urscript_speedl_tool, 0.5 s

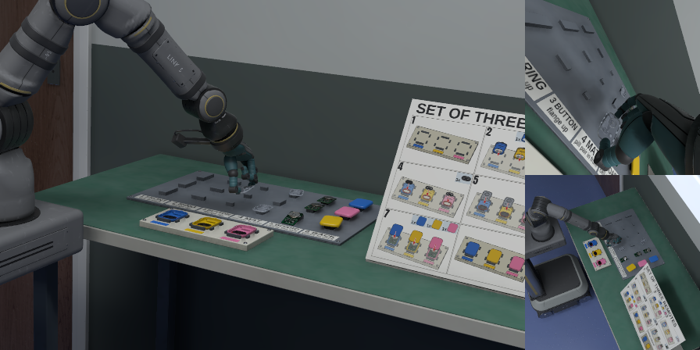R -6 457 1623, 23 97 -13, 48 1 88, 25, tips 13 14 91, 13 65 91, 5 38 54. Base. Camera 503, 1 25 97, 100 -6 0

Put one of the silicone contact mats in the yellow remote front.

speedl(in_tool([0.027, -0.174, 0.029, -0.01, 0.39, 0.00]), a=5)
rq_move(224)
set_thumb([0.000, 0.000, 0.000])
set_index([0.000, 0.000, 0.000])
set_middle([0.000, 0.000, 0.000])
set_base([0.000, 0.000, 0.000])
